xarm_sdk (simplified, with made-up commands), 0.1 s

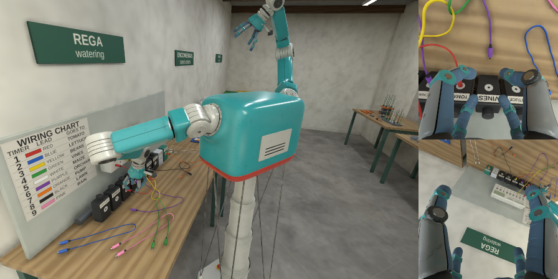R 287 -183 875, 57 28 -77, -26 95 15, 126, tips 0 -73 123, 72 0 123, 0 72 123, -72 0 123. L 364 416 151, 17 16 -97, -98 4 -17, 49, tips 0 31 123, 32 0 123, 0 -31 123, -31 0 123. Base. Camera -563 675 777, 73 -57 -36, -60 -80 5
right.set_servo_cartesian([287.3, -182.6, 875.5, 168.7, 38.1, -171.9])
right.set_gripper_position(850)
right.move_thumb(0.0, -72.6, 123.2)
right.move_index(72.4, 0.0, 123.3)
right.move_middle(0.0, 72.4, 123.3)
right.move_ring(-72.4, 0.0, 123.3)
left.set_servo_cartesian([364.4, 416.3, 150.6, -170.1, 9.4, -90.5])
left.set_gripper_position(330)
left.move_thumb(0.0, 31.2, 123.4)
left.move_index(31.5, 0.0, 122.7)
left.move_middle(0.0, -31.2, 123.5)
left.move_ring(-31.4, 0.0, 122.9)
base.move(0.0, 0.0, 0.0)

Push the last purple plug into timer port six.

right.set_servo_cartesian([286.9, -182.7, 875.5, 168.7, 38.1, -171.9])
left.set_servo_cartesian([364.0, 416.4, 99.0, -169.8, 9.5, -90.5])
left.set_gripper_position(331)
left.move_thumb(0.0, 31.3, 123.3)
left.move_index(32.0, 0.0, 122.7)
left.move_middle(0.0, -31.6, 123.6)
left.move_ring(-31.1, 0.0, 122.8)
